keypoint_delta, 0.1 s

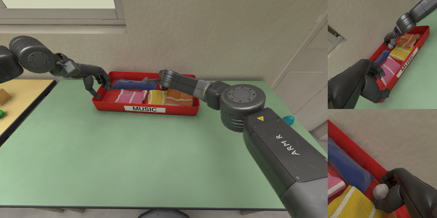R -6 475 632, -3 94 34, -9 -34 94, 47, tips 16 16 124, 22 78 125, 4 79 126, -13 77 122, -28 80 110. L -239 338 405, 8 100 1, -47 5 -88, 35, tips 15 -22 124, 21 -72 125, 4 -72 125, -13 -73 122, -27 -75 109. Base. Head 0 40. Camera 514, 0 74 68, 100 0 0

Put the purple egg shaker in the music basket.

R500499499501502496500499505t499499500i500501500m500500500r500503500l500503500 L500500500498500496503500504t500500500i500500500m500500500r500500500l500500500
